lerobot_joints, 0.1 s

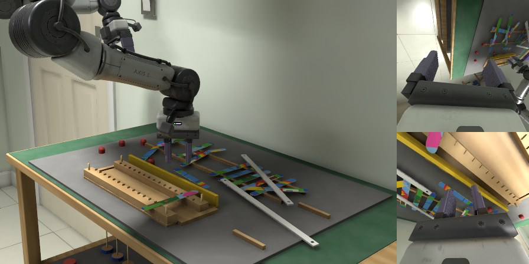R joints -31 18 -10 106 10 -71 131, 173 -277 87, 1 -1 -100, -89 45 -1, 34. L joints -33 24 14 122 50 -84 15, 223 329 235, 10 -38 -92, 22 -89 40, 94. Torso joints 658. Base. Camera -268 -1322 492, 41 87 -29, 91 -42 1
{"right_j1.pos": -31.1, "right_j2.pos": 18.1, "right_j3.pos": -9.7, "right_j4.pos": 105.5, "right_j5.pos": 10.2, "right_j6.pos": -71.3, "right_j7.pos": 131.2, "right_grip.pos": 36, "left_j1.pos": -33.4, "left_j2.pos": 24.0, "left_j3.pos": 13.6, "left_j4.pos": 122.4, "left_j5.pos": 49.8, "left_j6.pos": -84.5, "left_j7.pos": 15.3, "left_grip.pos": 100, "t1.pos": 658.1, "forward.pos": 0.0, "left.pos": 0.0, "turn_left.pos": 0.0}

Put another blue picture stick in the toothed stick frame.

{"right_j1.pos": -25.1, "right_j2.pos": 19.9, "right_j3.pos": -19.1, "right_j4.pos": 104.6, "right_j5.pos": 9.1, "right_j6.pos": -74.5, "right_j7.pos": 121.3, "right_grip.pos": 36, "left_j1.pos": -33.5, "left_j2.pos": 24.0, "left_j3.pos": 13.7, "left_j4.pos": 122.5, "left_j5.pos": 49.9, "left_j6.pos": -84.6, "left_j7.pos": 15.4, "left_grip.pos": 100, "t1.pos": 657.4, "forward.pos": 0.0, "left.pos": 0.0, "turn_left.pos": 0.0}
